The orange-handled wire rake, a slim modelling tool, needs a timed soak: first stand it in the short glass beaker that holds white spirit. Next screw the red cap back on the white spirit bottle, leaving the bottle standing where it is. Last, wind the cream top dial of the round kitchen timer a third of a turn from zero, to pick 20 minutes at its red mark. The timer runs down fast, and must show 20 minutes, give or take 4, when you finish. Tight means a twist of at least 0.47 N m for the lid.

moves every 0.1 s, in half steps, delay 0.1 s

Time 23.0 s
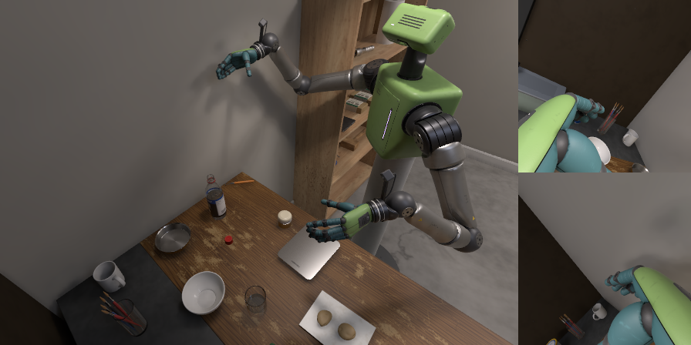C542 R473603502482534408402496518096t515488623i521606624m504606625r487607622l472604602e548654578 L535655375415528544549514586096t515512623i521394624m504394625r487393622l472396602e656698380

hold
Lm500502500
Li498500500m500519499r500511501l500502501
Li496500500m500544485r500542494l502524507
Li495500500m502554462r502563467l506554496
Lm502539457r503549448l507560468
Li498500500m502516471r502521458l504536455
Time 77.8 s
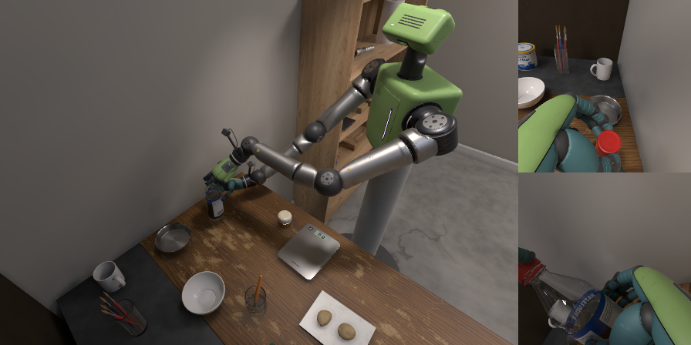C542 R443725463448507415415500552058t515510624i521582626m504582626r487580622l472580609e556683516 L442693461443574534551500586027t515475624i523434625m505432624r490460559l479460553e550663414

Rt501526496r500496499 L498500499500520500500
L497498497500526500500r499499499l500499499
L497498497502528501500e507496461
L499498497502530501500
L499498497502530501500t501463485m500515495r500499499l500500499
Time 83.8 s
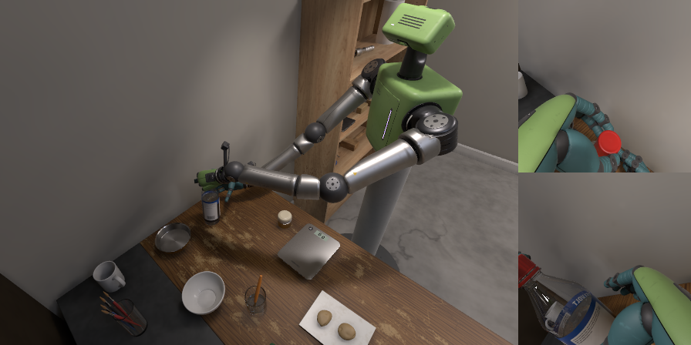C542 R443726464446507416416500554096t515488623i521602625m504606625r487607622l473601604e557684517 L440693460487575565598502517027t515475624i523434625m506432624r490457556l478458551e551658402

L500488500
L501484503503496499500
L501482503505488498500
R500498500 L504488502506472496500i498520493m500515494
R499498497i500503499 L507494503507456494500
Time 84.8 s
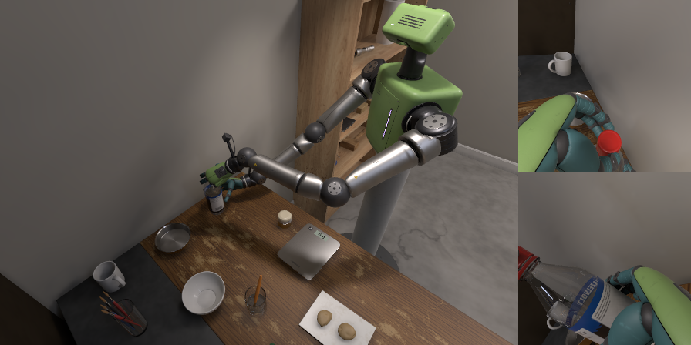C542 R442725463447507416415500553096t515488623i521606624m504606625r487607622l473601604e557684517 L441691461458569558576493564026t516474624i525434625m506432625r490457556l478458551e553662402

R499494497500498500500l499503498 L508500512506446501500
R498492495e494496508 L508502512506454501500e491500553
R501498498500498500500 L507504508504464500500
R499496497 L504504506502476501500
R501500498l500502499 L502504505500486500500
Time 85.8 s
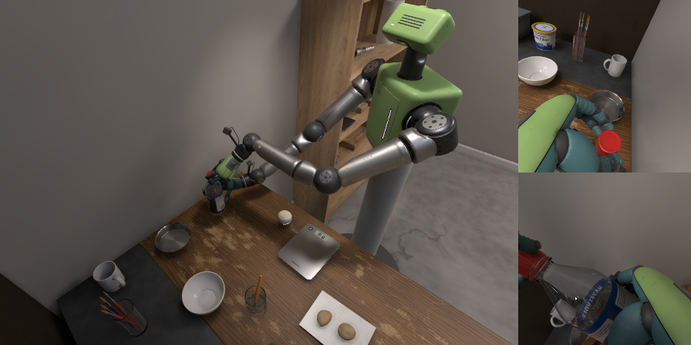C542 R442724462449507414414500551096t515488623i521606624m504606625r487607622l472604602e556683518 L443691463433566533534488593026t515474624i525434625m506432625r490457556l478458551e551665418

L500498500496500498500
Ri500504499 L500498500493500497500
Rl500501500 L501498503493500497500
Ri500505498l500502499 L500502500493500497500
Ri500503499 L500506500
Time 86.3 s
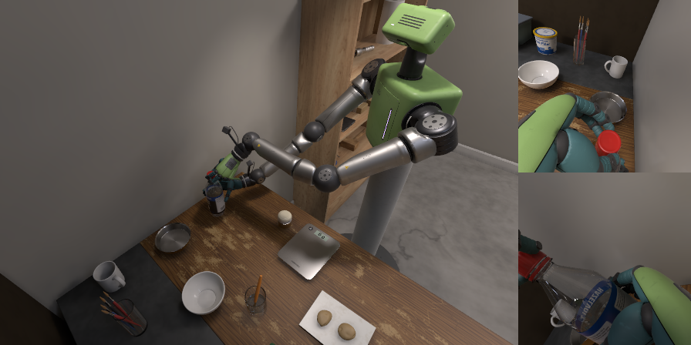C542 R442724461449507414414500551096t515488623i521604625m504606625r487607622l472603603e556683518 L443692463434569530534492594026t515474624i525434625m506432625r490457556l478458551e550664419

Rt500508501i500499500m500495500r500496500l500498501 L500506500
Rm500494500r500495500l500497502 L502506501
Ri500501500m500494500 L502506501
Rt500504501i500495501m500499500r500496500l500496502
Rt500500501i500494501m500498500 Li496521493
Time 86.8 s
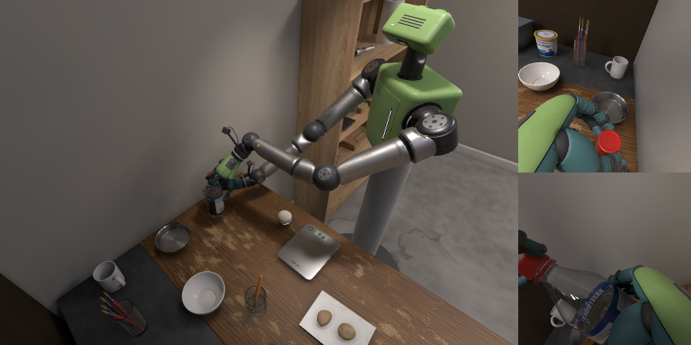C542 R442724461449507414414500551092t515495624i521605624m504600625r488602622l472602604e556683518 L443693464434570529534493594026t515474624i525434625m506432625r490457556l478458551e550664420

Rt500506500i500494501m500495500l500499501 L500508500501500498500t503476492i497514496m500511497
Rt500504500i500495500r500501500l500499500 Lt501494499i499503500m500503500
Ri500499500m500500501l500498501 Lt500501500i500499500m500499500
Rt500504500i500501500l500495502 Lt500501500i500499500m500499500
Rl500499500 Lt500501500i500498500m500498500
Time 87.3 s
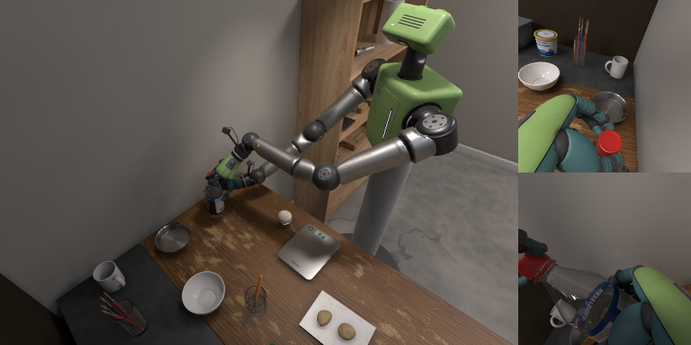C542 R442724462449507414414500551083t515500625i521598625m504599625r487601622l472596606e556683518 L443693464435570529534493594029t516476624i525433626m506431625r490457556l478458551e550664421

Rt500504500m500501500 Lt500501500i500498500m500498500
Rt500504500 Lt499507500i500493500m500493500r500501502l500501501
Rt500504500 Li499493499m500490500r500502506l501503503
Rt500504500 Lm500493500r500501504l501502505
Rt500503500 Lt500501500m500498500
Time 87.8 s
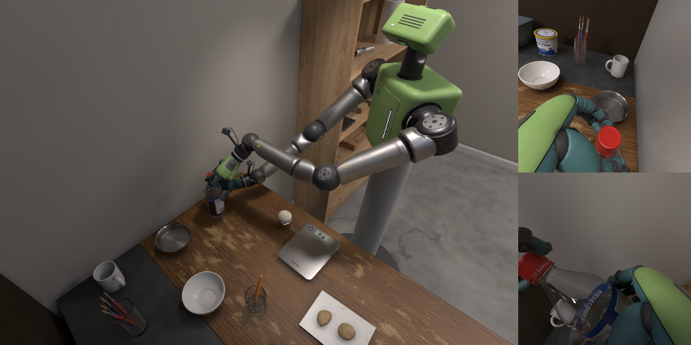C542 R442724462449507414414500551078t515506625i521599625m504600626r487601622l473593608e556683518 L443694464435570529534493594043t515482624i525426626m506423625r490459558l478460552e550664421

Rt500503500 Lm500502500r500502503l500500502
Rt500503500 Lm500504500r500502504l500499503
Lm500503500
Rt500503500 Lr500500502l500500502
Rt500508499i500494501m500498500 Lr500499502l500500501
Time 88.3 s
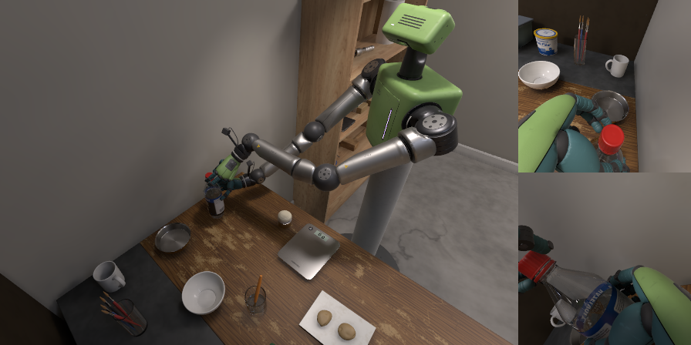C542 R442724462449507414414500551075t515510625i521599625m504600626r487601622l473593608e556683518 L443694464435570529534493594045t515483624i524424625m506424625r490461564l478460558e550664421

Rt501523497i500486502m500493500r500498500
Rt502535492i500478502m500489500r500496501 Ll501500501
Rt502535491r500495501l500501500
Rt502536490i500475500m500487499l500496501 L500498500498502499500
Rt502535490i500473499m500485499r500497500l500495502 L498498499494508499500
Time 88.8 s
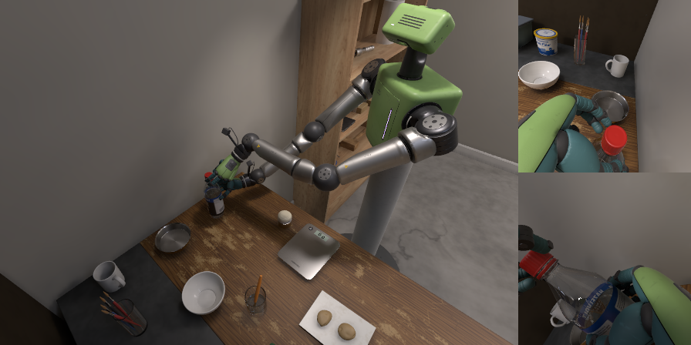C542 R442724461449507414414500551066t516517624i521597626m504598626r488598623l473594608e556683518 L443694464435570529534493594044t515483624i524424625m506424625r490460566l479460559e550664421

Ri500473499m500485499l500495502 L498498499490514498500
Rt503535489r500498500l500497501 L500498500491518496500
Ri499477499m500488499r500497500l500496501 L500498500491516496500
hold
Ri499478500l500499500
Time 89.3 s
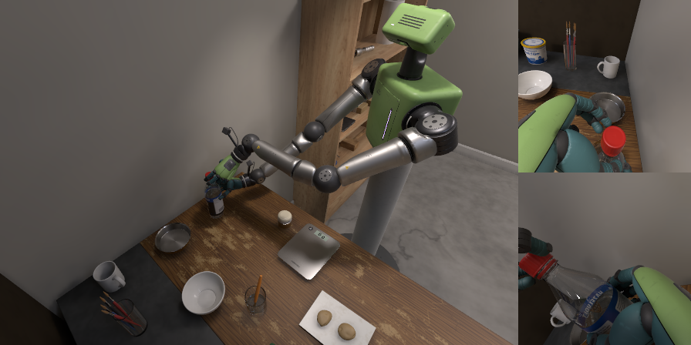C542 R442724461449507414414500551061t516518624i521593625m504594625r488595623l473589609e556683518 L443694463440574531545499589044t515483624i524424625m506424625r490460566l479460559e550663418

Rr500497500
hold
L498500499
L493500501
L489500504
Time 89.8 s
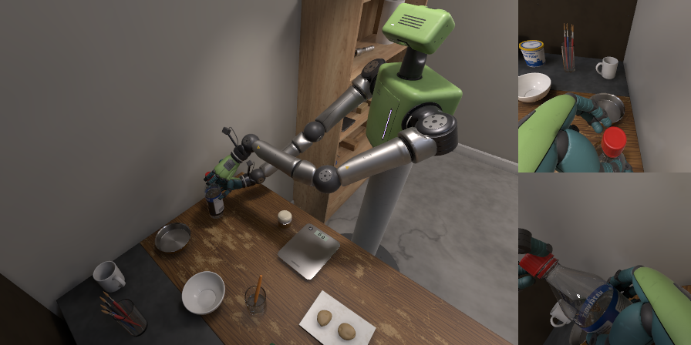C542 R442724462449507414414499551061t516518624i521593625m504594625r487594622l473589609e556683518 L443694463441574531546499589044t515483624i524424625m506424625r490460566l479460559e550663418

L489500504
L493500501
hold
hold
Lt500496500i500503500m500504500
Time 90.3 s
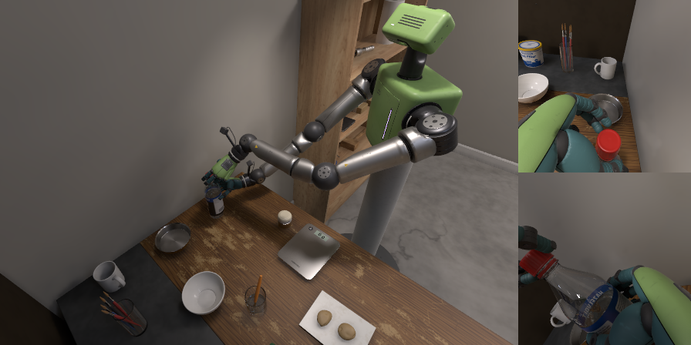C542 R442724462449507414414499551061t516518624i521593625m504594625r487594622l473589609e556683518 L440694464441574531546499589044t515483624i524424625m506424625r490460566l479460559e549662420

Lt500495500i500504500m500505500
Li500504500m500505500
Lt500496500i500504500m500505500
Lt500496500i500504500m500505500
Lt500496500i500504500m500502500
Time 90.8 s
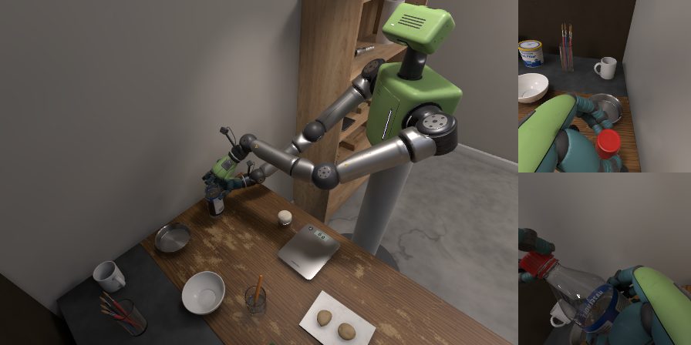C542 R442724462449507414414499551061t516518624i521593625m504594625r487594622l473589609e556683518 L440694464441574531546499589034t515478624i524428625m506430625r490460566l479460559e549662420

Rt501535489i500477500m501489500l500501500 Lt500501500i500504500m500499500
Li500504501
Lt500497499i499500500m500502499
Lt501483496i499506498m500509497r500500498l500500499
Lt502476493i498510496m500512496r500500497l500500497
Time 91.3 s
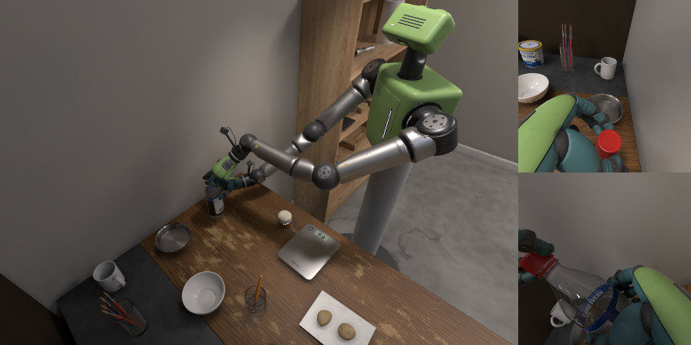C542 R442724461449507414414500551061t516518624i521593625m504594625r487594622l473590609e556683518 L440694464441574531545499589031t515478624i524432626m506430625r490460566l479460559e549662420

Lt502474492i498512496m499513495r500500497
Lt502474492i498512496m499513495r500500497l501500498
Li499513496m499514495r500500497l501499498
Lt503473491r500500497l500499498
Lt503472490r500500497l500500498
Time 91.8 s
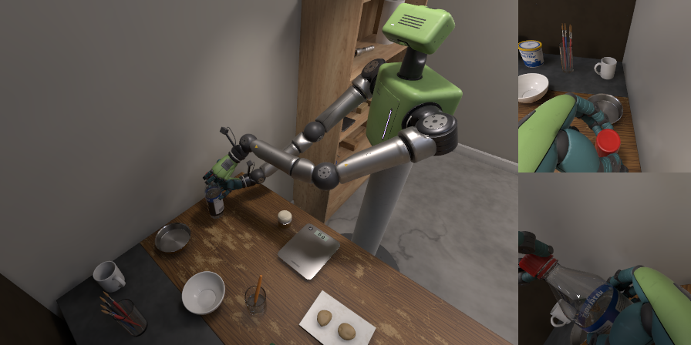C542 R442724461449507414414500551061t516518624i521593625m504594625r488594622l473590609e556683518 L440694464441574531546500589027t515475624i524433625m506432625r490460562l479460556e549662420

Lt503471490i498513496m500515495r500499497l500500498
L500500500500504500500i498514496l500499498
L499498497500514500500t503470489m499516494r500499498l500499498
L497498497502522501500t503469489e504500462
L497498497501526503500t503466487i497516495m499517493r499499499l500499499
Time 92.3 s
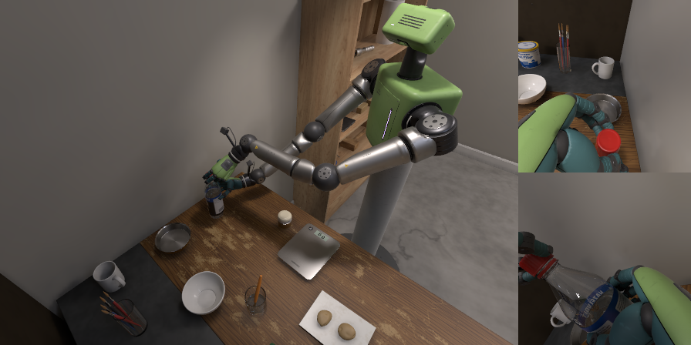C542 R442724462449507415414500552061t516518624i521593625m504594625r488594622l473590609e556683518 L440694464442575533549500587027t516475624i524433625m506432625r490459558l478459552e550662418

L499498497499528502500t502464485
L499496497500528500500r499499499
L497496497502524501500t500464485i498517495r500498499
Lm501515495
L502496501502506501500
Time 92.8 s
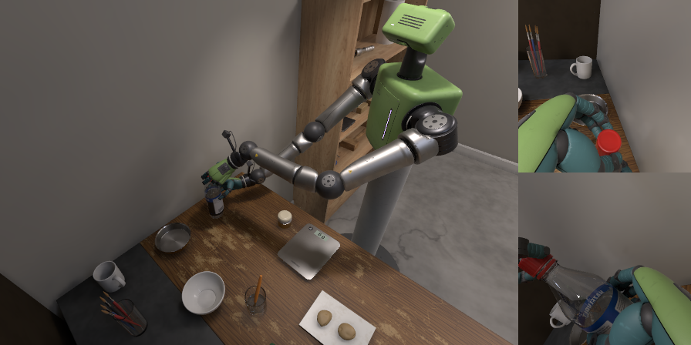C542 R442724462448507415415500552061t516518624i521593625m505594625r488594622l473591609e556683518 L440694463451575545568500573026t519475624i523434625m505434623r490458556l478458551e551663410

L501496503t498463484m501514495
hold
L500496500503506499500t497463484
L500496500501512498500
Rm499489500r500496500l501500500 L498496499500518500500
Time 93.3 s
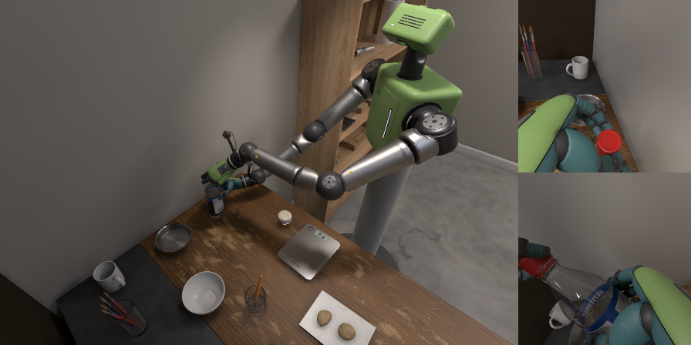C542 R442724462448507415415500552061t516518624i521593625m505594625r488594622l473591609e556683517 L440694464452574547570500572026t519476625i523434625m506434623r490457556l478458551e551663409

L498496499502522501500t496463484i499516495m500513496
L499496497502520501500
hold
Lt495463484
Rr501495500l499500500
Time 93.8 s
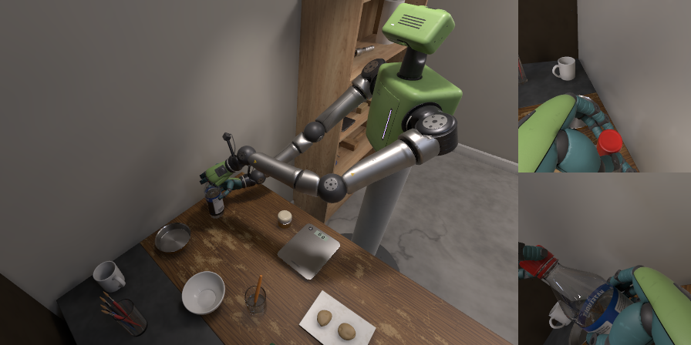C542 R442724462448507415415500553061t516518624i521593625m504594626r487594622l474591609e556683517 L440694463459575552578500562026t519476625i524434625m506434624r490457556l478458551e552662406

hold
L502496501502506501500t494463484i498515495
L500496500502514501500
L498496499502520501500
L499496497500520500500
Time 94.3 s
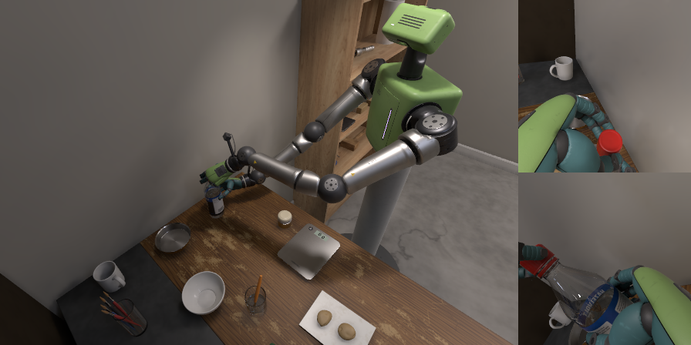C542 R442724462447507415415500553061t516518624i521593625m504593626r488594621l473590609e556683517 L440694464460574554580500559026t518475625i524434625m506434624r490457556l478458551e552662406

Ri500478500m501490500r500494501l499502499 L499496497500518500500
L499496497502512501500
Lt493463484
hold
hold
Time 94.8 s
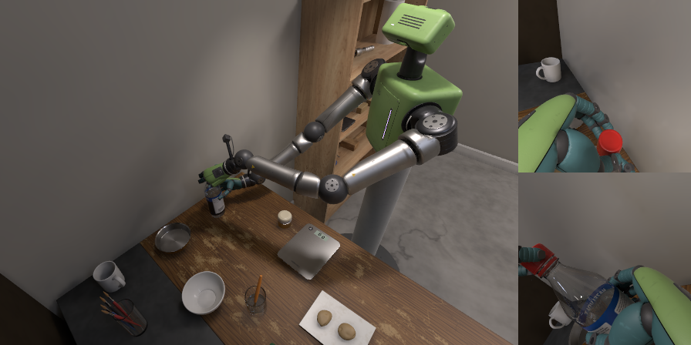C542 R442724461447507415415500553060t517518624i521592625m504593626r488593622l473590609e556683517 L440694464466574558586499551026t517475624i523433625m506434624r490457556l478458551e552661404

L500500500500500500500
hold
hold
hold
Rt499527493i500484500m501493499r500497500 Lt498472490i499512496m500509497
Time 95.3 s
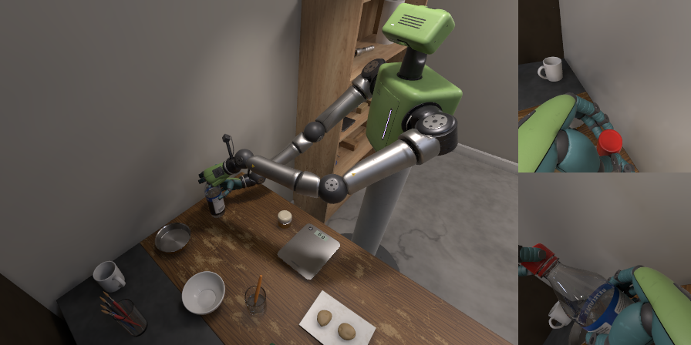C542 R442724461447507415415500553060t517518624i521592625m504593626r488593622l473590609e556683517 L440694464466574557585499552026t517475624i523433625m506434624r490457556l478458551e552661404

R502498501t499509499i500495501m500498500r500499500l500501500 Lt497490498i500504499m500503499
Rt500499500i500501500m500501500r500501500 Lt500501500i500499500m500499500
Rt500499500i500501500m500501500r500501500 Li500499500
Rt500500499i500501500m500502500r500502500l500502499 Lt499501499i500498500m500498500
Rt500500499i500502500m500502500r500502500l500502499 Lt499501499i500497500m500497500
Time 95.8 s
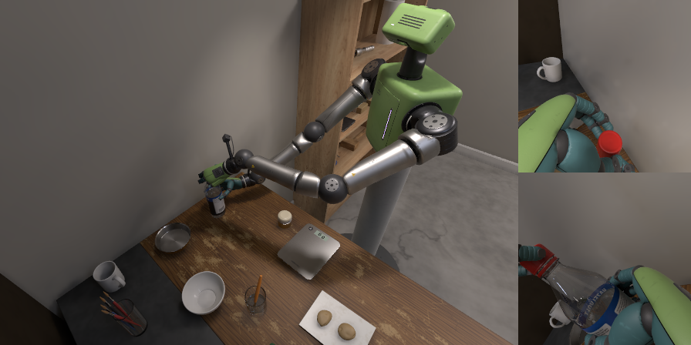C542 R442724462448507415415500552066t517514625i521595625m504594626r488594622l473591608e556683518 L440694464466574558586499552031t518478625i524432625m505433624r490457556l478458551e552661404

Rt500496499i500505500m500505500r500505500l500505498 Lt499505499i500494500m500494500r500501501l500501501
Rt499484500i500508500m500510500r500507500l499508496 Lt499510499i500489500m501488501r500500503
Rt499477500m500509500r500507500l499510495 Lt498508500r500501504l500502503
Rt499478498i500505499r500507500 Lm501494501r500502507l501502506
Rt499489498 Lt499500501l500501504
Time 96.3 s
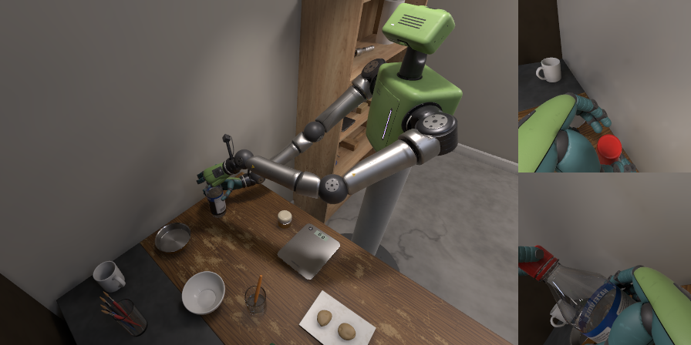C542 R442724462449507414414500551091t516498624i521604625m504604626r488602622l473599605e556683518 L440694464466574558586499551051t516487624i524422625m506422625r490457559l478459553e552661404

Lr500500503l500500503
Rt500501500 Lr500500502
Lt500499500l501500502
hold
Lr500501501
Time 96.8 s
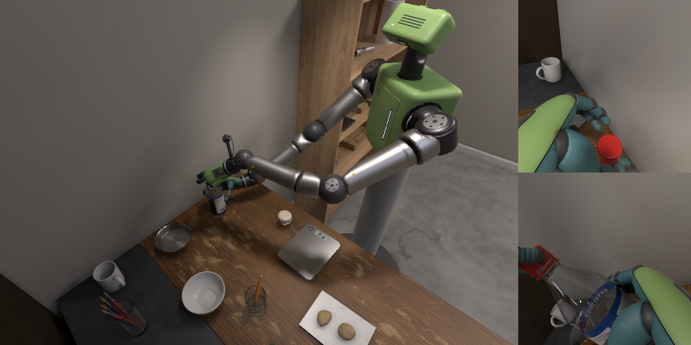C542 R442724462449507414414500551096t515488623i521606624m504606626r487607622l473603603e556683518 L440694464466574558586499551052t515487625i524420625m506420625r490459565l478460558e552661404

Ll500501501
Rt500499500
hold
hold
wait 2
R501500503 L501496498t500503500i500497500m500497500
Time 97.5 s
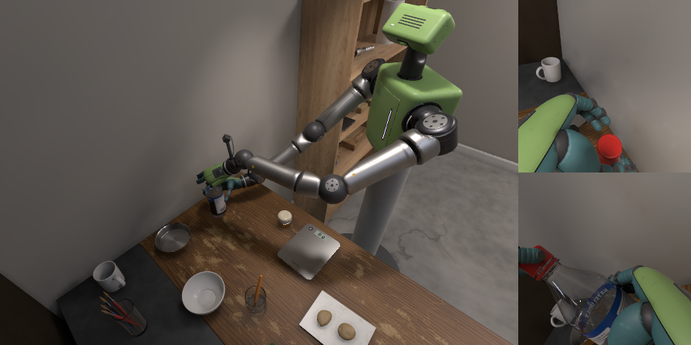C542 R442724462449507414414500551096t515487623i521606624m504606626r487607622l473603603e556683518 L440694464466574558586499551052t515487625i524420625m506420625r490460566l478461560e552661404

R510496518 L507480490500504500500t500504500i500496500m500496500
R520492533 L512464479
R526488543 L523460473498502499500t500503500i500497500m500497500
R532484550 L547470469495498497500t500507500i500492500m500492500
R537482559 L571488466490496493500t500512500i500488500m500488500
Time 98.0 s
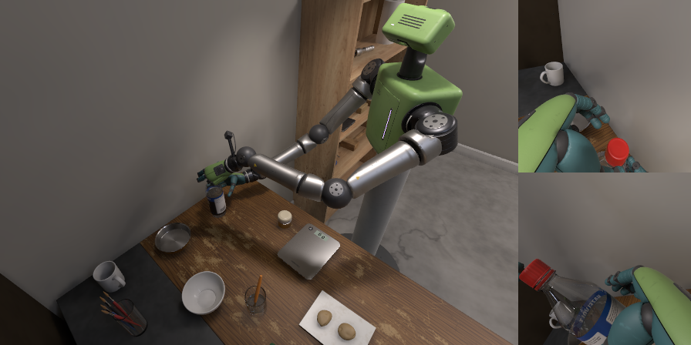C542 R446722469449507415414500552096t515487623i521606624m504606626r487607622l473603603e564693528 L444687459467575558587499550061t515491625i524415625m506415625r490460566l478461560e553660398

R541478563 L587516474487496490500e532510440
R542472561501502498500 L594538482484494488500i500495500e533514447
R548466559502506496500 L594546486484494488500e533518458
R557458564502510496500 L596548487484494488500e533520462
R562450566504512495500e597538461 L597550485482494487500e533518467
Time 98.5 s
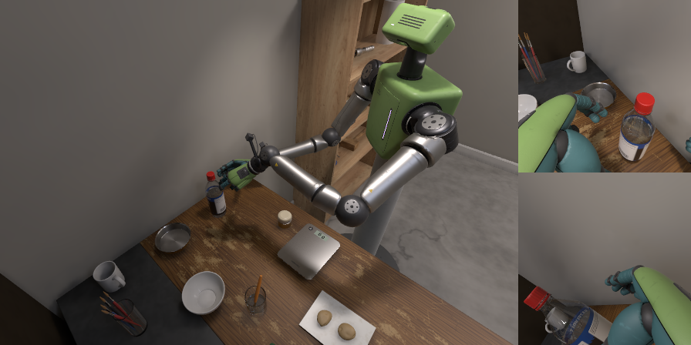C542 R458715486446510416416501554096t515487623i521606624m504606626r487607622l473603603e582706539 L468694452471584545584499555084t515503625i524404625m506404625r490460566l478461560e562663383

R564446567505514494500e591528456 L595548484482494487500e530516472
R566446568505516494500e579520477 L595548484484494486500e530516474
R566446568505518494500e567514502 L596548487484494486500e528516478
R565444565505516494500e555510523 L596550487484494488500e525518483
R564444562503516493500e547508541 L594550486482494487500e526518486
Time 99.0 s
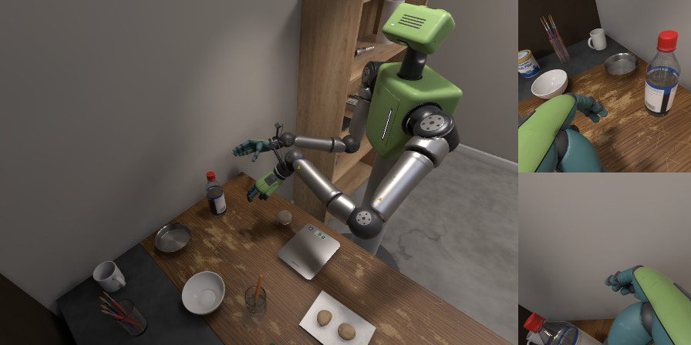C542 R476701506435519426425503566096t515487623i521606624m504606626r487607622l473603603e606713533 L495707448479593530580499560084t515503625i524404625m506404625r490460566l478461560e570668375

R564444562504516491500e542504557 L594550488482494487500e525520489
R563446564506516492500e533500572 L585554488485496489500e523522493
R559448567506516492500e526494587 L559566492489496491500e522524499
R554452573506518492500e519488588 L532574497e517526506
R542460581507520490500e512488565 L513566501497500497500
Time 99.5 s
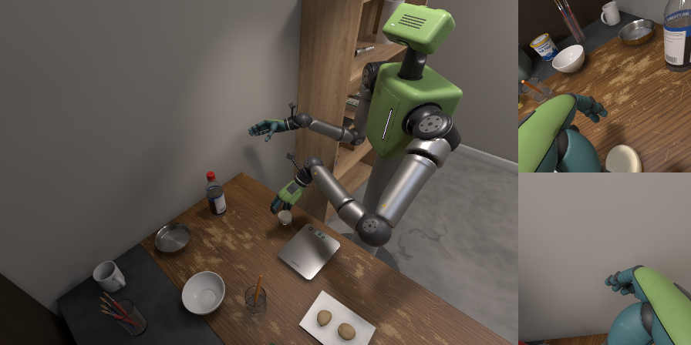C542 R493687526426528439438505578096t515487623i521606624m504606626r487607622l473603603e617714549 L516723444486598517577500564084t515503625i524404625m506404625r490460566l478461560e577674373

R534466588507522490500e505490542 L504550502
R524474595508524488500e497492531 L500526500
R513482601510526487500e487492527
R504486601510526487500e478492528
R500492599510526487500e477490527
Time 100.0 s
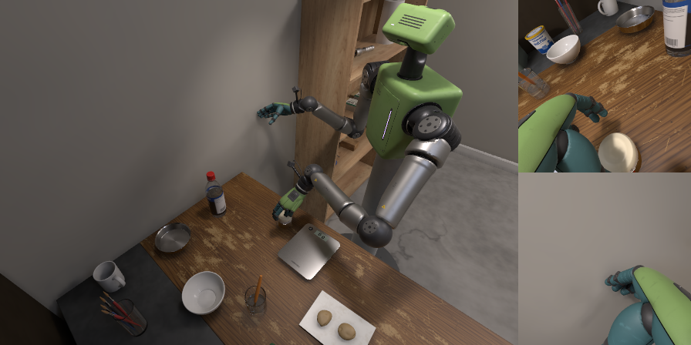C542 R500680552419541459457504590096t515487623i521602625m504604626r487607622l473603603e618711562 L517731444487598517577499564084t515503625i524404625m506404625r490460566l478461560e579677374

R496492604510528487500m500508498e473488529
R497504503497498501500i500516495m500515497
R496506505i501518494m501517496r500505498 L497500505
Ri501518493m501517496
Ri501519493m500517496r500501499 L500500500
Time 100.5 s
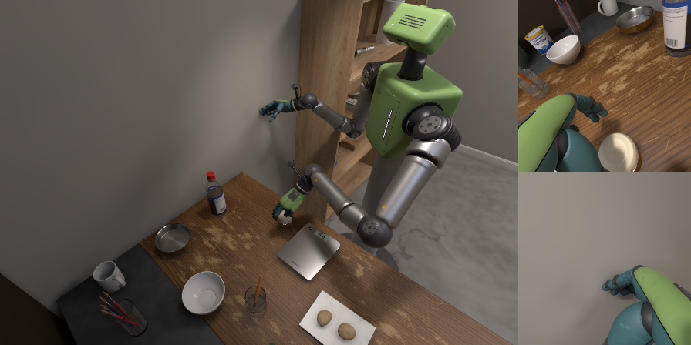C542 R502680555419544462461505592095t515487623i521596627m504598626r487607622l473603603e617711562 L517731444487598517577499563084t515503625i524404625m506404625r490460566l478461560e579677374

R494504513i500520492m500519496
Ri500521492m500519496
Ri500522491m500519495r500500501
Ri500523490m500519494
Ri500523489m499519494
Ri500524489m499519494r500499500
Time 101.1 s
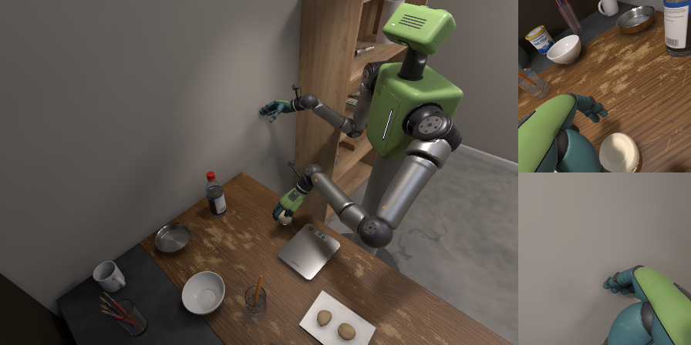C542 R502680554419544462460505592096t515487623i521600626m504603626r487608622l473603603e617711562 L517731444487598517577499564084t515503625i524404625m506404625r490460566l478461560e579677374

Ri500524488m500519494
Ri500525488m500519494
Ri500526487m500519494
Rm500519494
Ri500527486m500519494
hold
Ri500527485m500519494
Ri500528485
Ri500528484
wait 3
Ri500528484
hold
Rm500518493
Ri500528484
Ri500528484
Ri500528484m500518494
Ri500528484
Ri500528484
Ri500528484
Ri500528484m500517494
Ri500528484
Ri500528484
Ri500528484
Ri500528484m501517495
Ri500528484
Ri500528484
Ri500528484
Ri500529484
hold
hold
Ri500528484m501516495
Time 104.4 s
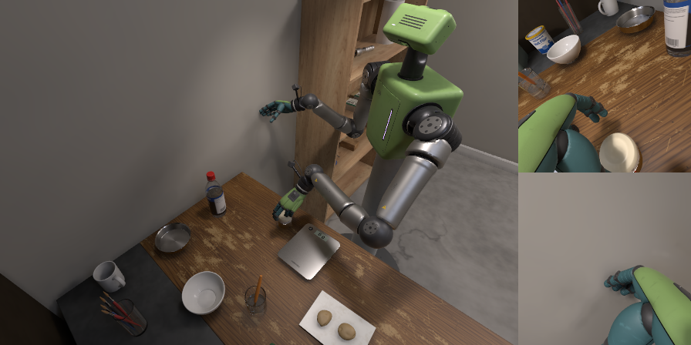C542 R502680553419544462460505591096t515487623i521603625m504607625r487607622l473603603e617711562 L517731444487598517577499564084t515503625i524404625m506404625r490460566l478461560e579677374

Ri500527485
hold
Ri500527485
Ri500527485
Ri499526485
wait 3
R505502509
R517502492503502499500
R514502469502490501500m500511496
R508502449500480500500i502515490m500501499
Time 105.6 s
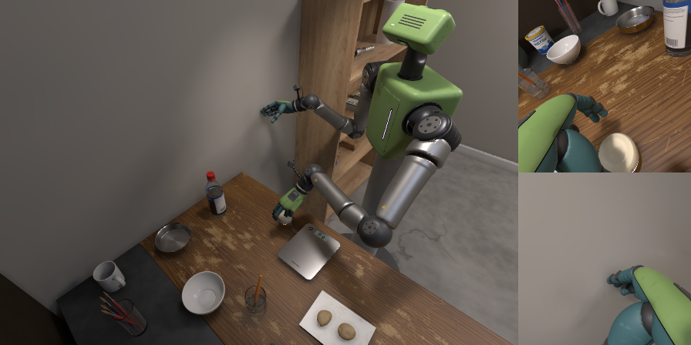C542 R504680552419545463460505592096t515487623i519614621m505618622r487607622l473603603e619712561 L517731444487598517577499563084t515503625i524404625m506404625r490460566l478461560e579677374

R503502440500476500500i502501499m499489503e501496516 L500500500
R500500443500476500500i501486508m499487504
R499500453498478499500i500484508m500490503
R498500466500484500500i500488506
R499500482500492500500m500498501
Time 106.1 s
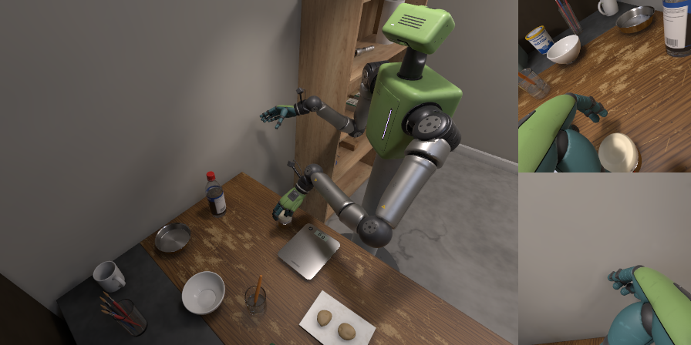C542 R505681538428545447443505582096t515487623i521612622m504609625r487607622l473603603e619711564 L517731444487598516577499564084t515503625i524404625m506404625r490460566l478461560e579677374

R501500494
hold
hold
R500500500
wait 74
L500512500t500496500i500504500m500504500
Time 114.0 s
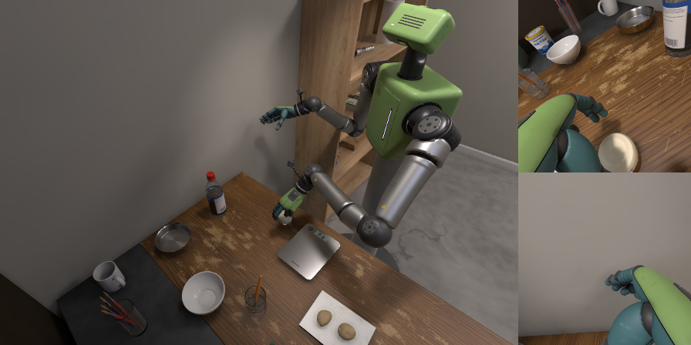C542 R505681535430545445440505580096t515487623i521606624m504607626r487607622l473603603e619711564 L517731444487598516577499564084t515503625i524404625m506404625r490460566l478461560e579677374

L502524501t500493501i500505501l501500499
L504530502t500499500i500502500m500502500l501500500
L502530501t500496500i500503500m500503500
L502526501t500487500i500507500m500507500r500499498l500499498
L502520501t500498499i500503500m500503500r500499500l500499500
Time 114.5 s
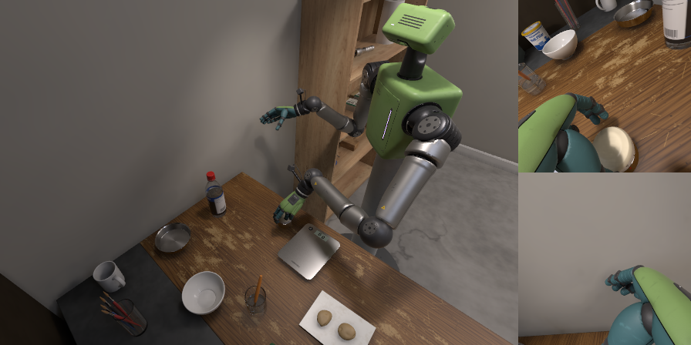C542 R505681535430545445440505580096t515487623i521606624m504607626r487607622l473603603e619711564 L517738444487598516577499563073t515497625i524409625m506409625r490460566l479461559e580680375

Lt500499499i500504500m500505500r500500501l500500501
L500504500t500504500i500504500m500505501
Lm500505500
Lt500502500i500505500m500505500
Li500504500m500505500
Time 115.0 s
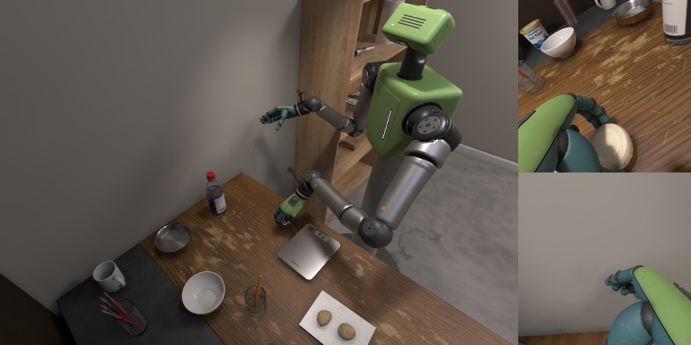C542 R505681535430545445440505580096t515487623i521606624m504607626r487607622l473603603e619711564 L517740444487598516577499563064t515496625i524416626m506417625r490460566l479461560e581681376

Lt500501500i500505500m500505500
Lt500501500i500505500m500499500
Li500505500
Lt500499500i500501500m500501500
Lt500488500i499505499m500508499r500500498l500500498
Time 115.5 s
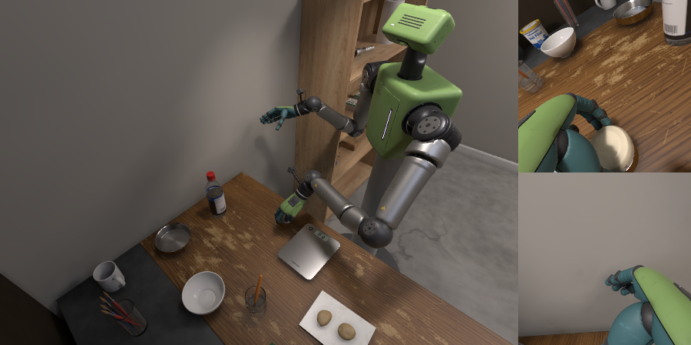C542 R505681535430545445440505580096t515487623i521606624m504607626r487607622l473603603e619711564 L517740444487598517577499563061t515497625i524423626m506418625r490460566l479461560e581681376

Lt501473498i499511498m500514497r500500497
Lt503461493i498519496m499518494r500500497l501500497
Lt503461493r500500497
L500502500t503460492i498522495m500520494r500500497l501499497
L500514500m500520494r500500497
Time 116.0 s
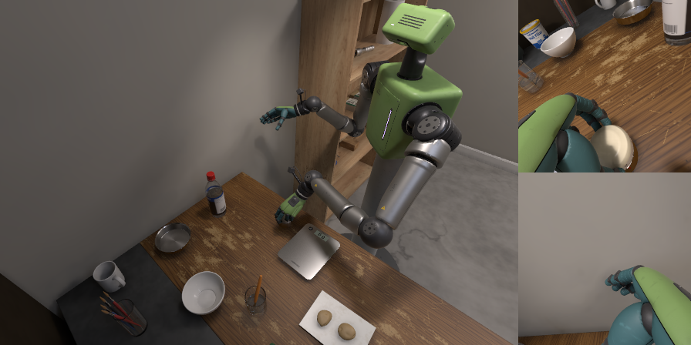C542 R505681535430545445440505580096t515487623i521606624m504607626r487607622l473603603e619711564 L517740444487598517577499563054t515492625i523423625m505423625r490460562l479461556e581681376

L500530500r500500497l500500498e499506506
L500540500498500499500i498520495r500500497l500500498
L503546499498504499500
L503540499498526499500r500499498l500499498
L503532497499550497500
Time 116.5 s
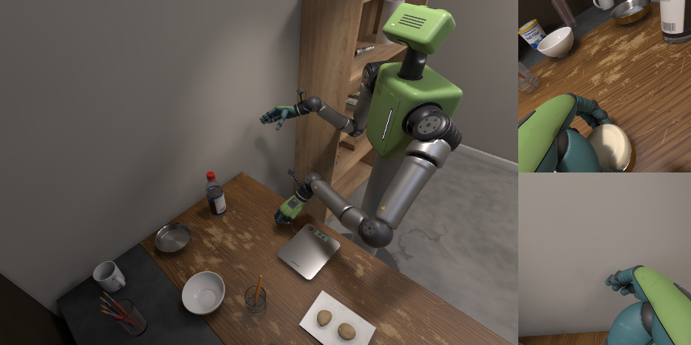C542 R506680536429544445440505580096t515487623i521606624m504607626r487607622l473603603e619711564 L517743445486598517580500560053t516494624i524427625m505425624r491460558l479460553e581681376

L502526496499562497500e509464458
L501526498498566499500t500458491i498517496r499499499l500499499e505458460
L502524496498566499500e503460466
L502524496498566499500e500460471
L502524496498566499500r500498499e490458480
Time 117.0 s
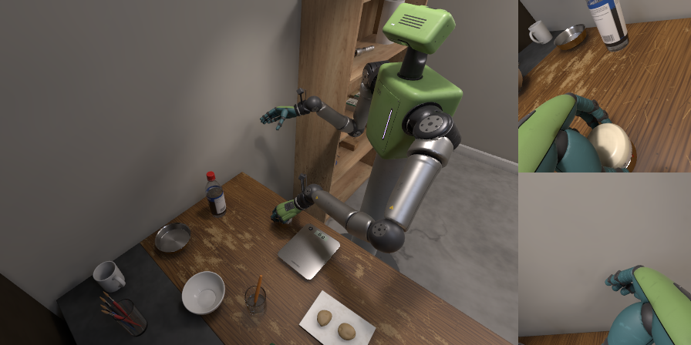C542 R506680536430545445440505580096t515487623i521606624m504607626r487607622l473603603e619711564 L517744445498598521600501507053t520495624i525427624m505426623r490459557l478458551e582671365

L502524496499566497500
L502524496499566497500
L501524498498564499500
L502522496498548499500e447438520
L502522496498532499500
